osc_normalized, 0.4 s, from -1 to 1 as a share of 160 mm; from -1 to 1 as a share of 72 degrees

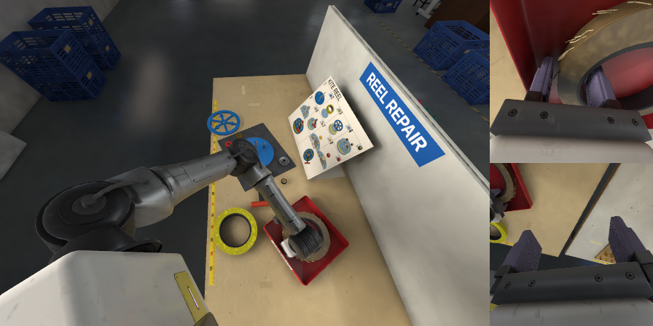R 400 -340 361, 0 0 -100, 0 -100 0, 94. L 367 -27 25, 0 0 -100, 99 -17 0, 46. Head 52 60. Camera 200 53 741, 30 39 -87, 79 -61 0

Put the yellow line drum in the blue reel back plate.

[0.000, 0.000, 0.000, 0.000, 0.000, 0.000, -1.00, 0.007, 0.000, 0.159, 0.000, 0.000, 0.000, 0.02, 0.000, 0.000]
